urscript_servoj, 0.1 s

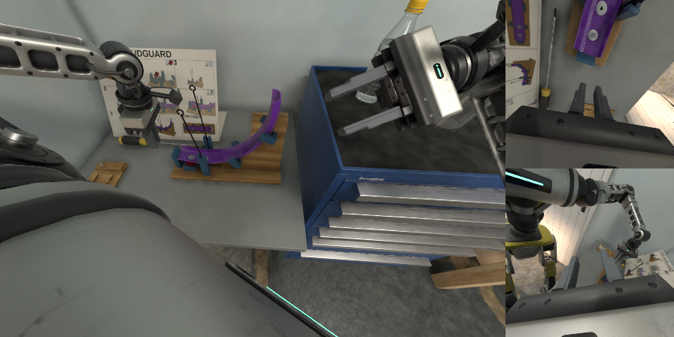R joints 63 13 -44 85 -50 95 85, 345 44 1112, -70 66 -26, 44 69 57, 40. L joints 28 106 -48 118 -90 73 -38, 275 471 895, -7 9 -99, -83 -56 1, 16. Torso joints 396. Base. Head 31 53. Camera 103 39 1261, 51 32 -80, 52 -85 0
servoj([1.0952, 0.2284, -0.7728, 1.4784, -0.8790, 1.6587, 1.4765]) # right
rq_move(161) # right
servoj([0.4871, 1.8426, -0.8341, 2.0553, -1.5670, 1.2680, -0.6552]) # left
rq_move(218) # left
set_torso([0.396])
set_base([0.000, 0.000, 0.0000])
set_head([0.5493, 0.9227])

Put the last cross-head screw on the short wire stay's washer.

servoj([1.0947, 0.2284, -0.7733, 1.4780, -0.8799, 1.6587, 1.4756]) # right
servoj([0.4838, 1.9708, -0.9663, 2.0245, -1.5311, 1.1654, -0.6209]) # left
set_base([0.000, 0.000, 0.0003])
